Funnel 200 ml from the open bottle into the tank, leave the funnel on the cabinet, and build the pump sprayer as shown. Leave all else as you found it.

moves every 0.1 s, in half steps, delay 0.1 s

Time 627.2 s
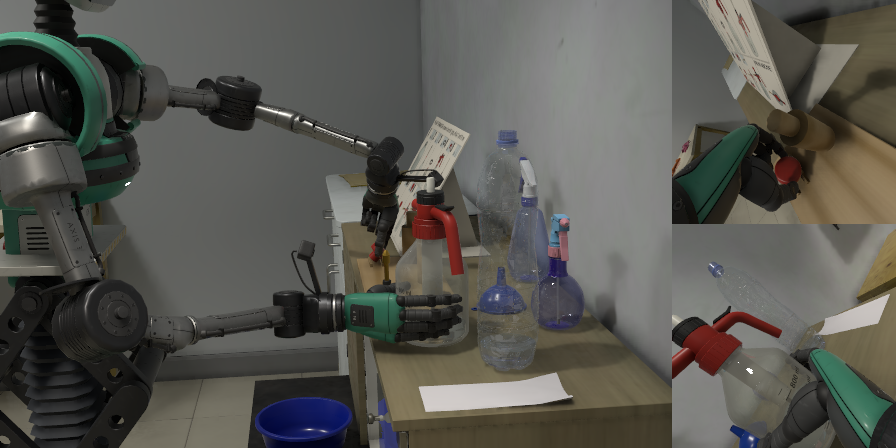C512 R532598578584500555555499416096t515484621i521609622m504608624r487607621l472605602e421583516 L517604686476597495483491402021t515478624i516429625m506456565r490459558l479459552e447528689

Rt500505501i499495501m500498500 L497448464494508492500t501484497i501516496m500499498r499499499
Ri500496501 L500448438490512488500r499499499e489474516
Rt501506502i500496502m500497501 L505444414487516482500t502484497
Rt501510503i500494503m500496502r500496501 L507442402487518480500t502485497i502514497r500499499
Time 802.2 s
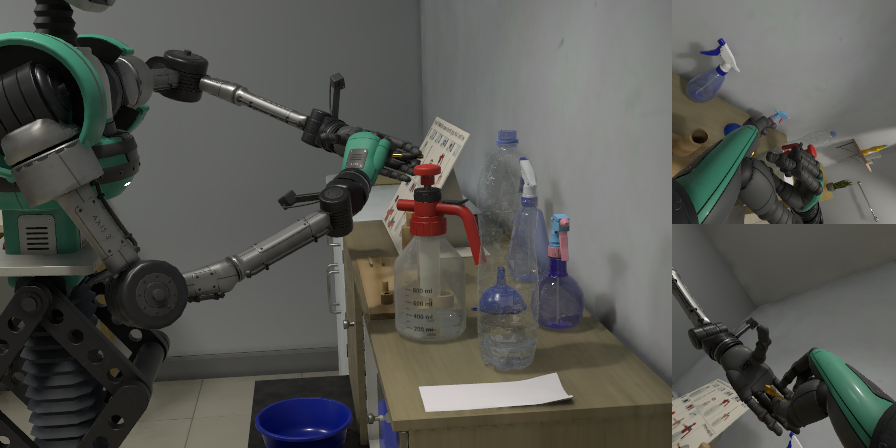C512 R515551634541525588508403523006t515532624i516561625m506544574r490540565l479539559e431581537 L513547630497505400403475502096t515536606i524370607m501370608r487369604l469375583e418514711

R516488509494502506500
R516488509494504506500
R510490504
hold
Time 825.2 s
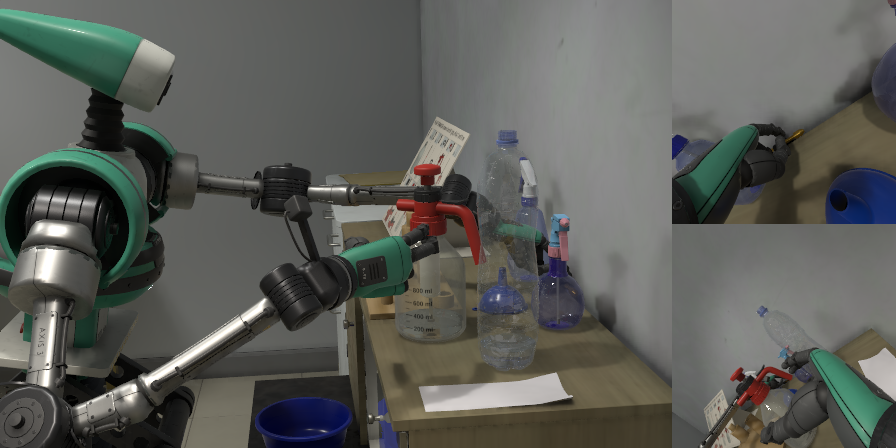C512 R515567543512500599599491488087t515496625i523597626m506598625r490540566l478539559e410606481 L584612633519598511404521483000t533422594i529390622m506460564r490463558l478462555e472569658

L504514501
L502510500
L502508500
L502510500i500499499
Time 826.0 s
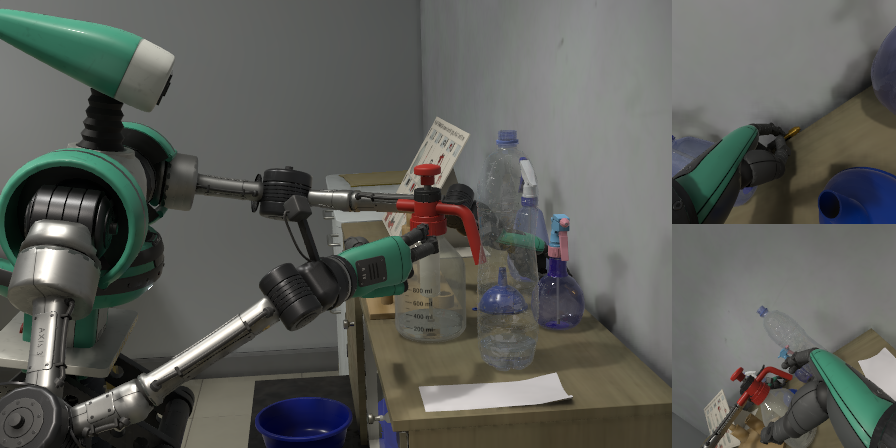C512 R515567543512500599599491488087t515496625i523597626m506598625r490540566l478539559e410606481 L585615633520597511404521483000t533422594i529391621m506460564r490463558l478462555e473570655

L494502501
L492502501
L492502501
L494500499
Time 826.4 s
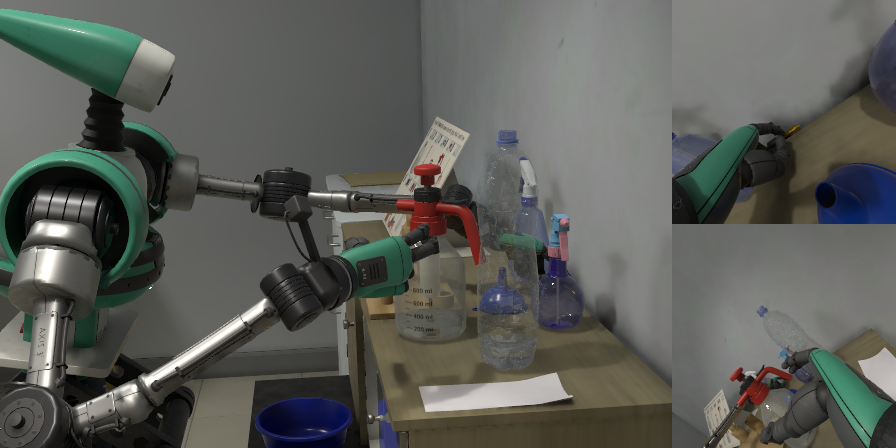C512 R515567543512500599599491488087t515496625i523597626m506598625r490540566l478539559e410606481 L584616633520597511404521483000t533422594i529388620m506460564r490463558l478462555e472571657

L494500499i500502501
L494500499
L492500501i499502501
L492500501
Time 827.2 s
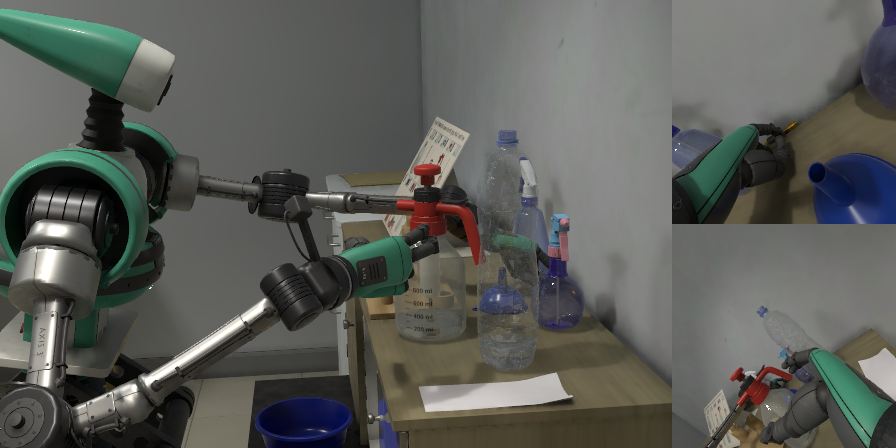C512 R515567543512500599599491488087t515496625i523597626m506598625r490540566l478539559e410606481 L582616633520597511404521483000t533422594i528390622m506460564r490463558l478462555e471572660

hold
L498498500
hold
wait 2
L505492497
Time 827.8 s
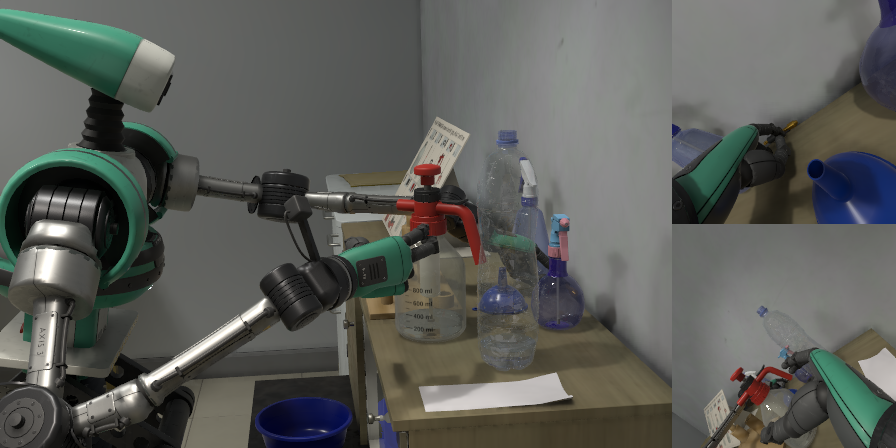C512 R515567543512500599599491488087t515496625i523597626m506598625r490540566l478539559e410606481 L581616633520597511404521483000t533422594i529390621m506460564r490463558l478462555e471572661

L507486491
L510484487
L512488486
L514494486
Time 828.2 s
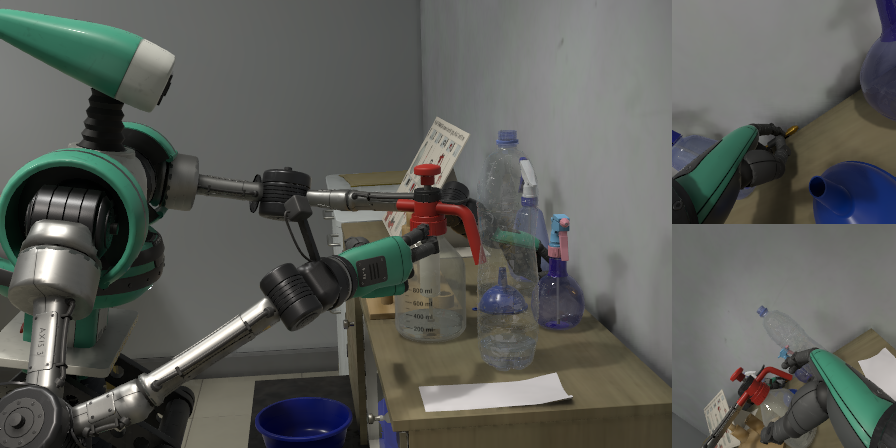C512 R515567543512500599599491488087t515496625i523597626m506598625r490540566l478539559e410606481 L583614632519598511404521483000t533422594i529390621m506460564r490463558l478462555e472571659

L514500486
L509506491
L505508497
L502510500
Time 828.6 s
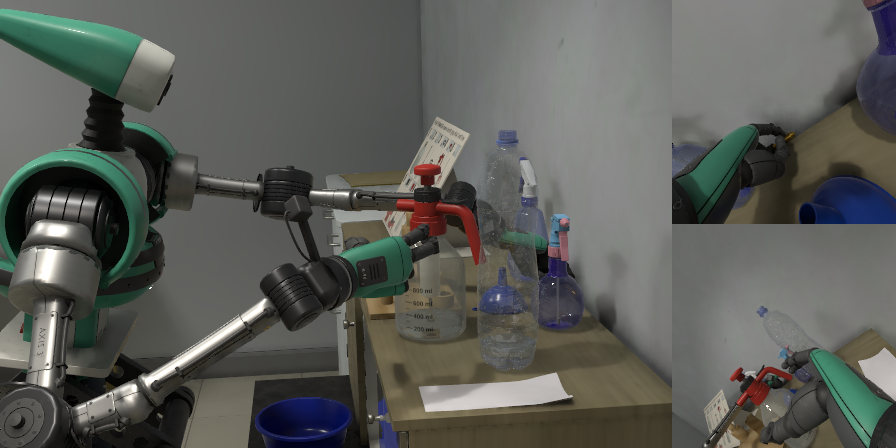C512 R515567543512500599599491488087t515496625i523597626m506598625r490540566l478539559e410606481 L585614629519598511404521483000t533422594i529390621m506460564r490463558l478462555e473569652

L500508500
L500508502
Li500499500
hold
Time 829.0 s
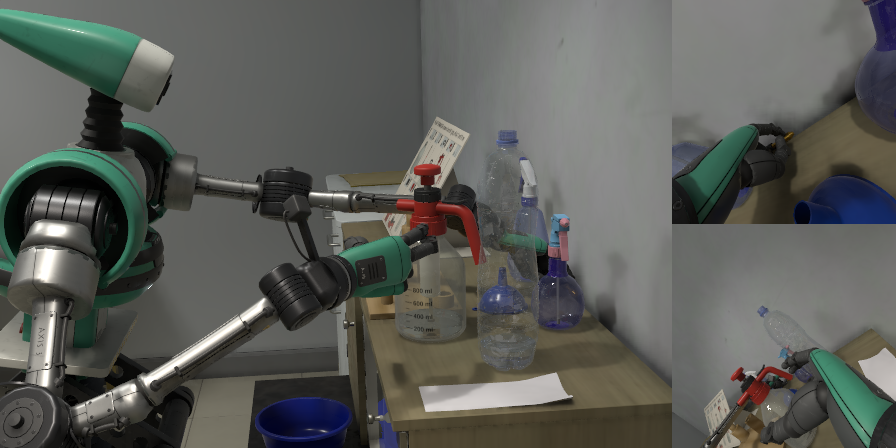C512 R515567543512500599599491488087t515496625i523597626m506598625r490540566l478539559e410606481 L586615629520597511404522483000t533422594i529391621m506460564r490463558l478462555e473570652

hold
L498506502500498502500
L496506501i500499499
L496504501i500499499
L494504501
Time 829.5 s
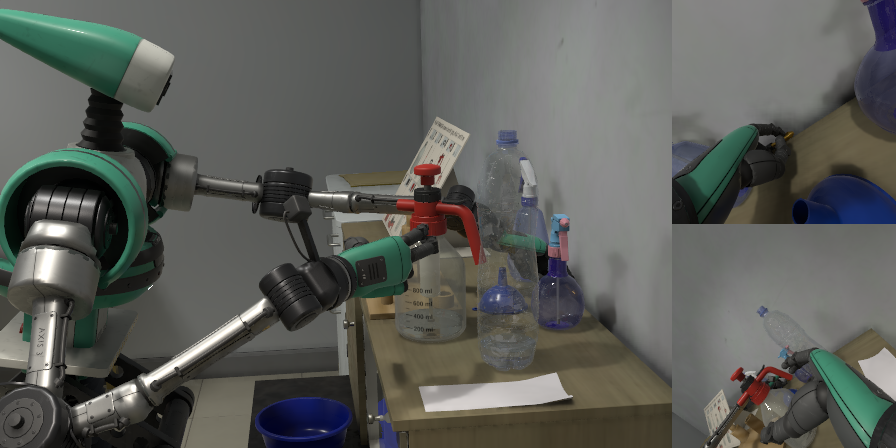C512 R515567543512500599599491488087t515496625i523597626m506598625r490540566l478539559e410606481 L585615629521597510404522483000t533422594i529389621m506460564r490463558l478462555e473570653

L494502501i500501500
L494502501i500502501
hold
hold
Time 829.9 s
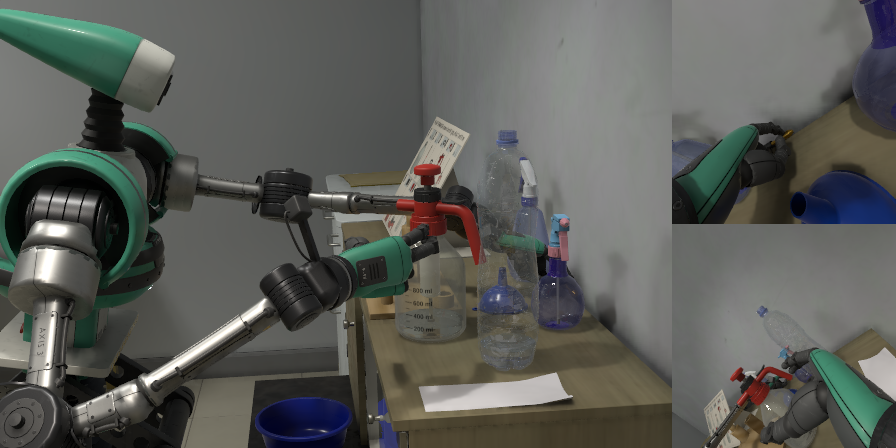C512 R515567543512500599599491488087t515496625i523597626m506598625r490540566l478539559e410606481 L584615629520597511404522483000t533422594i529388620m506460564r490463558l478462555e473571654

Li499504502
Li499505502
hold
Li499505502
L498500502i500505502
L497496506
L496492510
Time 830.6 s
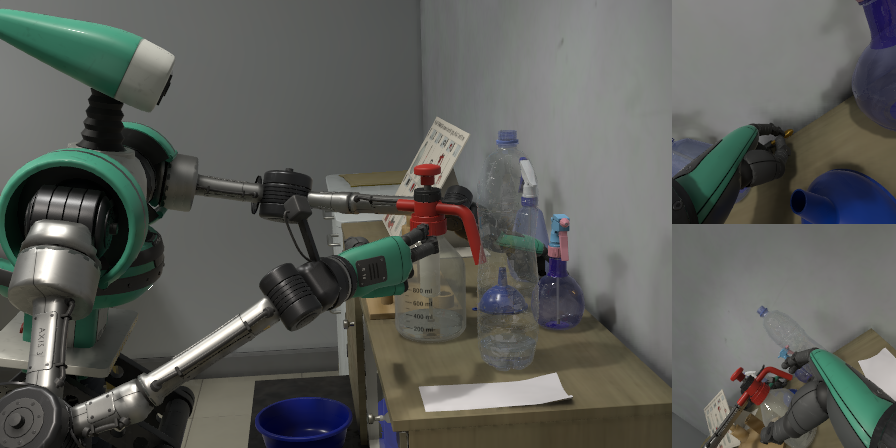C512 R515567543512500599599491488087t515496625i523597626m506598625r490540566l478539559e410606481 L584615629520597511404522483000t533422594i528390621m506460564r490463558l478462555e472571655

L496492514
L496496515i499500500
L496502515i500498499
L496506512i500497499
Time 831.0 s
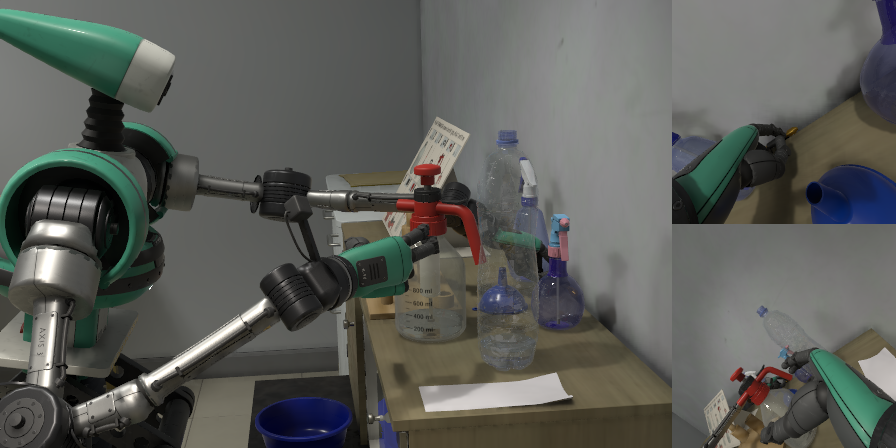C512 R515567543512500599599491488087t515496625i523597626m506598625r490540566l478539559e410606481 L583614632520597511404521482000t533422594i529393623m506460564r490463558l478462555e472571658

L499510508
L502512502
L505508497
L505504495
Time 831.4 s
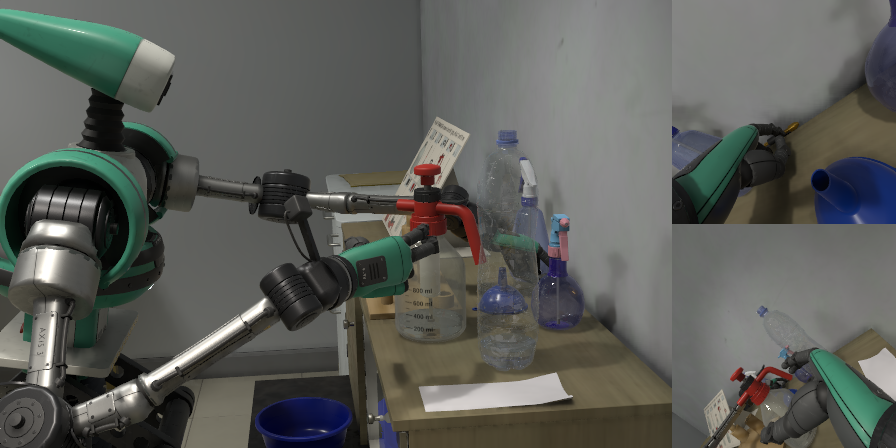C512 R515567543512500599599491488087t515496625i523597626m506598625r490540566l478539559e410606481 L583616633520597511404521482000t533422594i528390622m506460564r490463558l478462555e471572659

L504504490500502502500
L504504488499502504500
L504504488499502506500i502498499
L502504486497504506500i503497499
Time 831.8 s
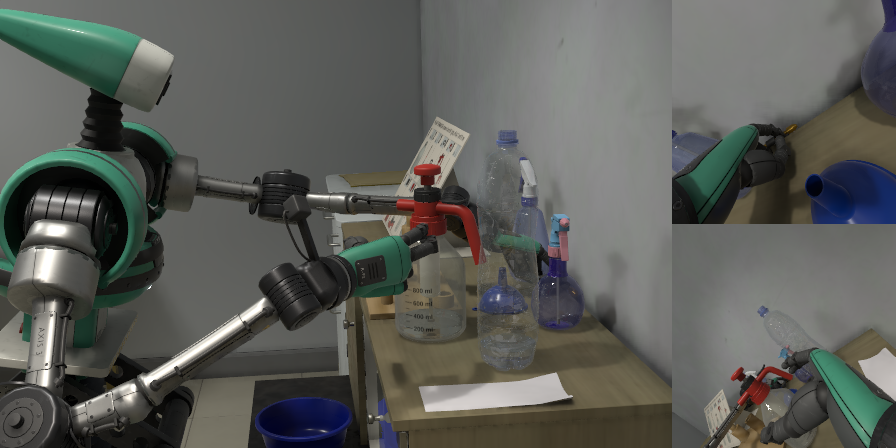C512 R515567543512500599599491488087t515496625i523597626m506598625r490540566l478539559e410606481 L583616632520597510404521483000t533422594i527392622m506460564r490463558l478462555e472572657

L502504486i504497498
L502504488499502504500i504496498
L502504486499502506500
L503504482499504506500i505497499
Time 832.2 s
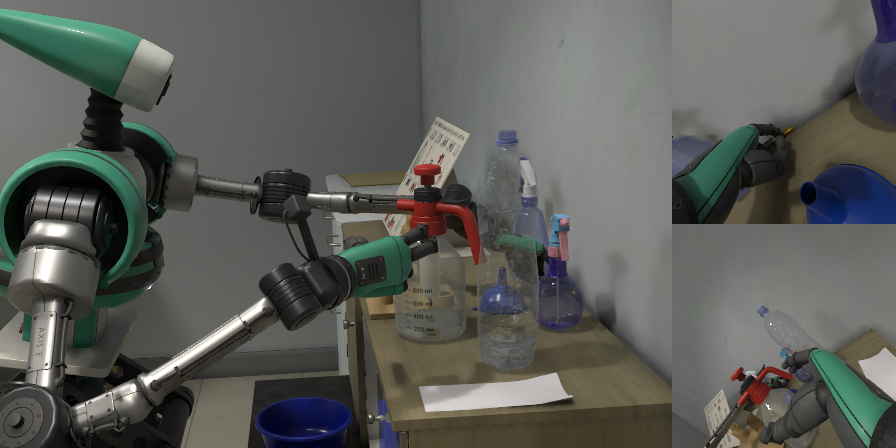C512 R515567543512500599599491488087t515496625i523597626m506598625r490540566l478539559e410606481 L583616630518598509403520484000t533422594i527392622m506460564r490463558l478462555e472571655

L501504480
L501504482499504504500i506496499
L503504482499504506500i506496498
L503504482497506506500i506495498
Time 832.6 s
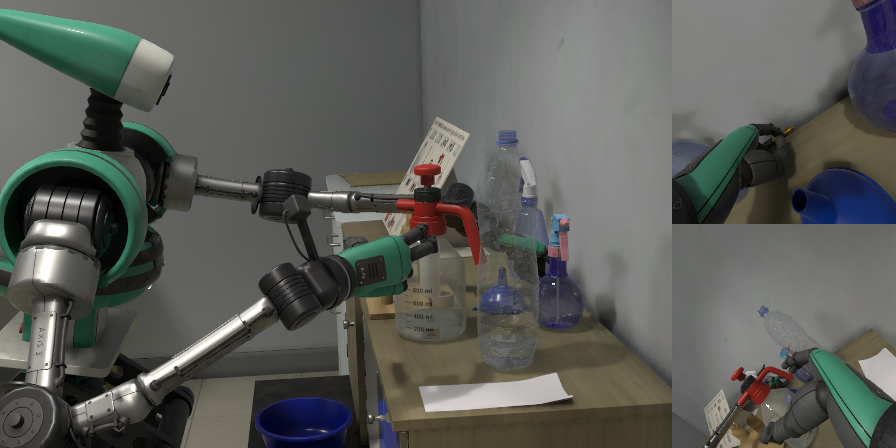C512 R515567543512500599599491488087t515496625i523597626m506598625r490540566l478539559e410606481 L584616628517598508403518484000t533422594i527392622m506460564r490463558l478462555e473570653

L503504480i506494497
L503504482499504504500
L501502480499506506500i506493497
L501502480i507494497
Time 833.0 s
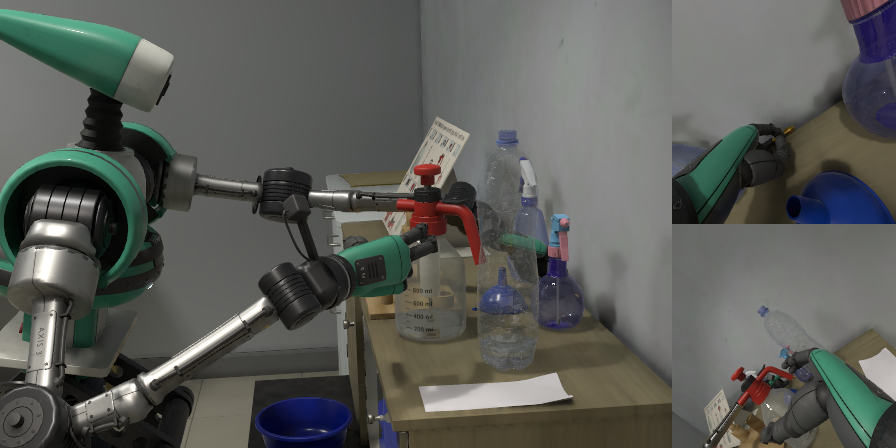C512 R515567543512500599599491488087t515496625i523597626m506598625r490540566l478539559e410606481 L584615626515599506402516485000t533422594i528393622m506460564r490463558l478462555e473570650

L503502480499504506500i506494498
L503502482499504504500
L502504484i507492497
L502504490500504502500
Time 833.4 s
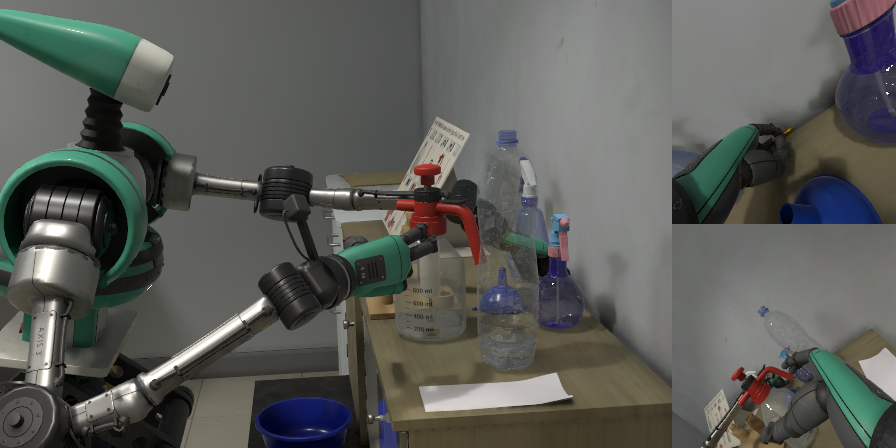C512 R515567543512500599599491488087t515496625i523597626m506598625r490540566l478539559e410606481 L584615623513599505402514486000t533422594i528393622m506460564r490463558l478462555e474568647

Li507491496
Li507491496
Li506490496
Li506490495
L503504496
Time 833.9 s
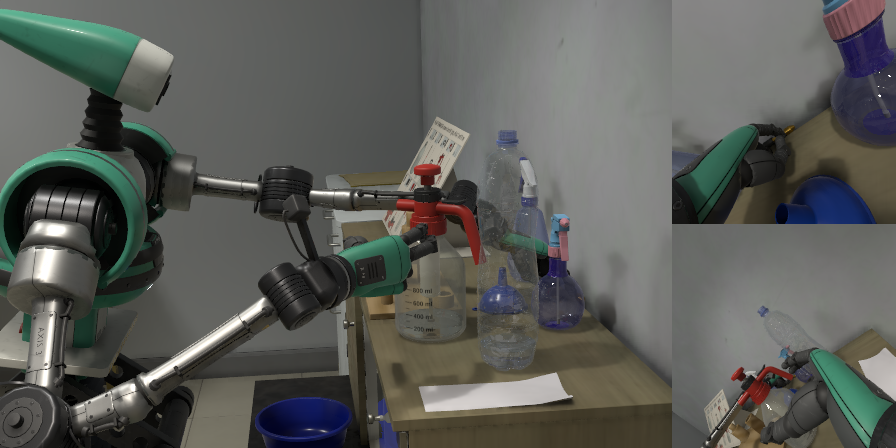C512 R515567543512500599599491488087t515496625i523597626m506598625r490540566l478539559e410606481 L584615622513599505402514487000t533422594i529392623m506460564r490463558l478462555e474568647

L500500500i506490495
L497494506i506489495
L498488512502500498500
L499484518503496494500i496504502e500494528
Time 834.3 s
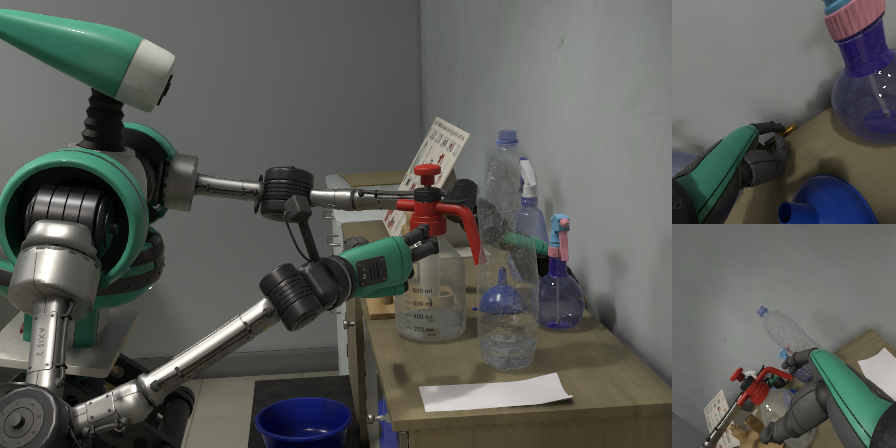C512 R515567542512500599599491488087t515496625i523597626m506598625r490540566l478539559e410606481 L584614623513599505402513488000t533422594i535382618m506460564r490463558l478462555e474569649

L501484522503496494500i497505502
L504490525503498496500i494507503
L506498523i497504502
L509500522500500498500
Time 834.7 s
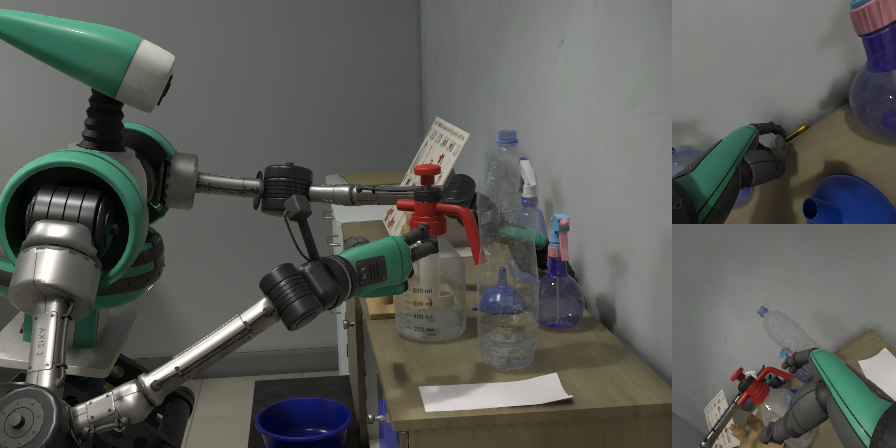C512 R515567543512500599599491488087t515496625i523597626m506598625r490540566l478539559e410606481 L584612628516598508403517486000t533422594i530388620m506460564r490463558l478462555e473568653

L507502517
L504508513
L503510507
L502512502
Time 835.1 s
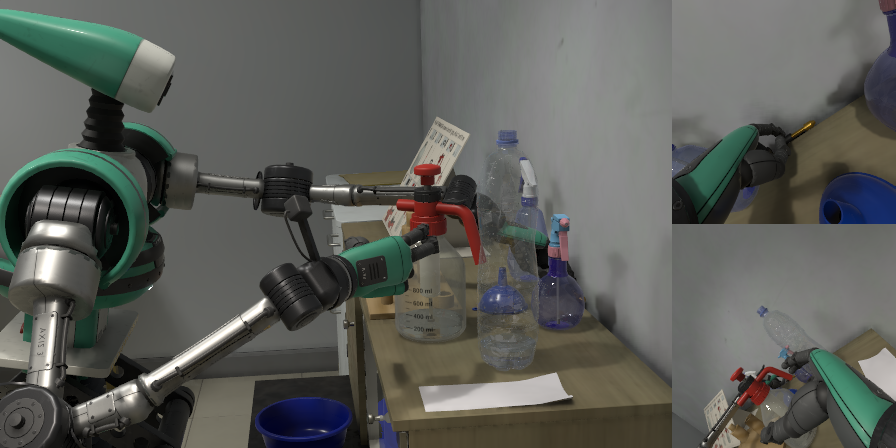C512 R515567543512500599599491488087t515496625i523597626m506598625r490540566l478539559e410606481 L585613631517598508403518486000t533422594i529390622m506460564r490463558l478462555e473568654

L500512500
L500510500
hold
hold
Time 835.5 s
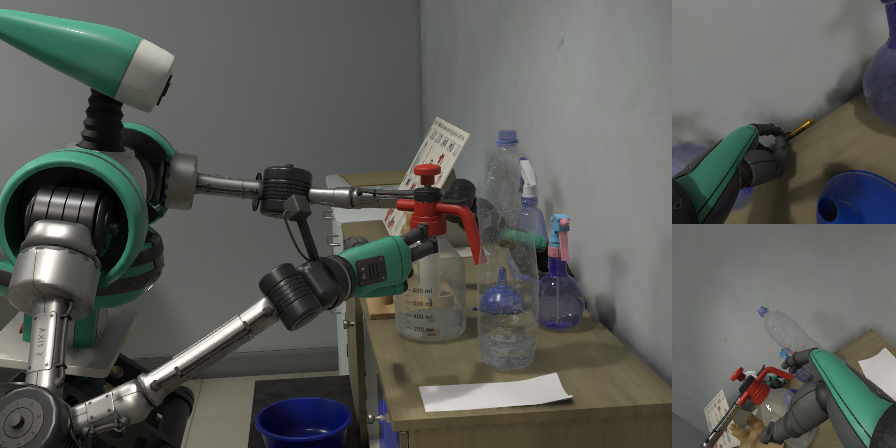C512 R515567543512500599599491488087t515496625i523597626m506598625r490540566l478539559e410606481 L585614631518598508403519486000t533422594i528390622m506460564r490463558l478462555e473569654

hold
L498506502
L496506501i501499499
L494506501
L494504501i501501500
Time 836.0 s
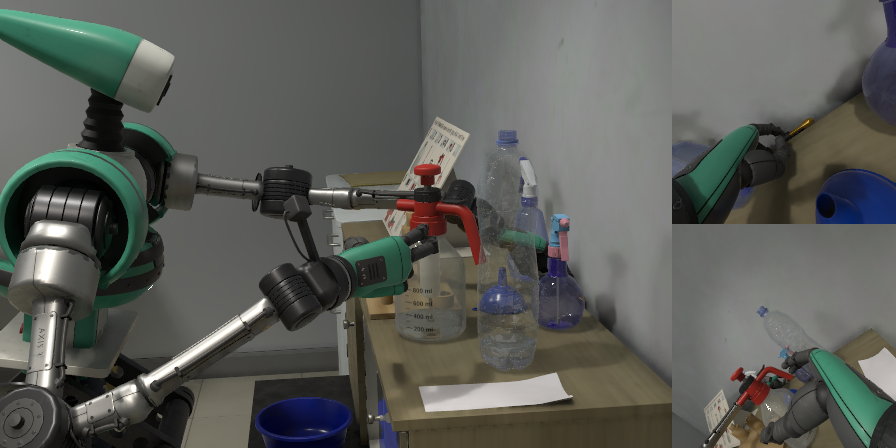C512 R515567543512500599599491488087t515496625i523597626m506598625r490540566l478539559e410606481 L585615631518598508403519486000t533422594i528389621m506460564r490463558l478462555e473569655

L492502501
L492502499
L492502499
L494502499i500504501
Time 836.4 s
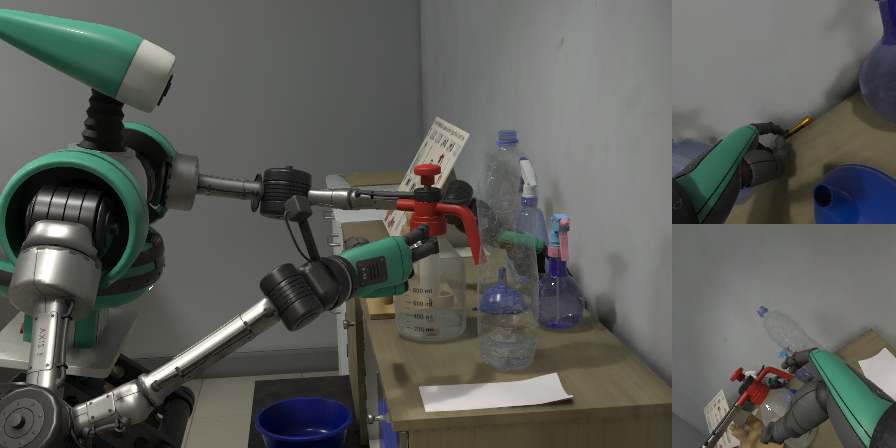C512 R515567543512500599599491488087t515496625i523597626m506598625r490540566l478539559e410606481 L584615631518598508403519486000t533422594i529387620m506460564r490463558l478462555e472570657

L496500501i500504502
hold
Li499504502
hold
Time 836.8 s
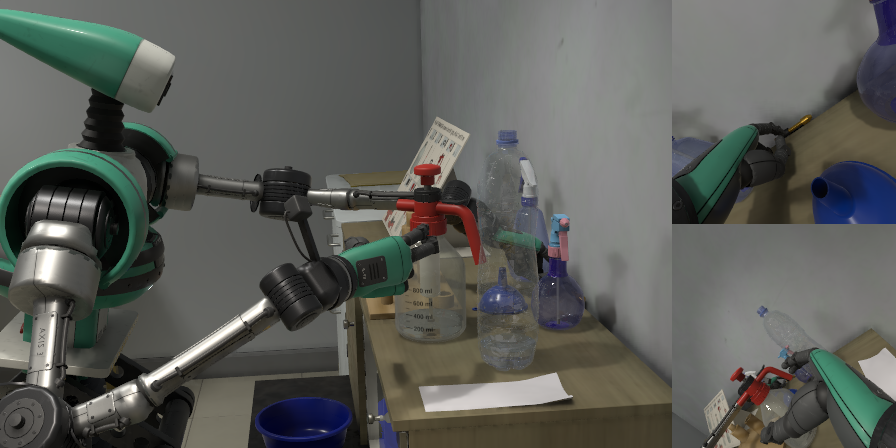C512 R515567543512500599599491488087t515496625i523597626m506598625r490540566l478539559e410606481 L583615631518598508403518486000t533422594i530389621m506460564r490463558l478462555e472570658

hold
Li499504501 E499508
E495530
E491564
E486598
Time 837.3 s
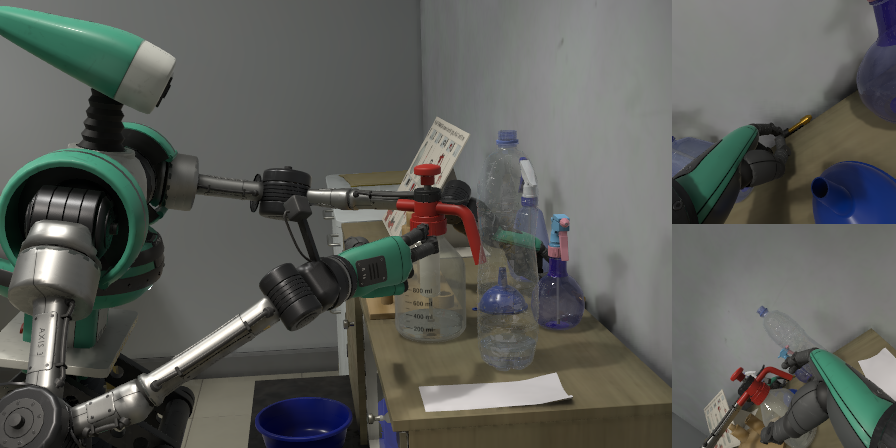C512 R515567543512500599599491488087t515496625i523597626m506598625r490540566l478539559e410606481 L583615631518598508403519486000t533422594i529392622m506460564r490463558l478462555e472570658

E483624
E481634
E482628
E485606
